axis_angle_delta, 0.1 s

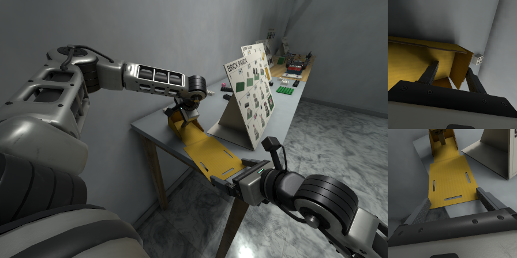R 374 125 18, 30 77 -56, 93 -36 0, 110. L 480 418 36, 21 56 -80, 27 75 60, 64. Base. Head 38 36. Camera 107 53 345, 64 50 -58, 61 -79 0

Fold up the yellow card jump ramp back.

right position: 0.1 -0.1 -1.1; rotation: -0.93 0.36 -0.04 1.7
left position: -0.1 -0.2 -1.0; rotation: 0.96 0.29 0.00 1.3; gripper: 6.5
base: 0.0 0.0 0.0
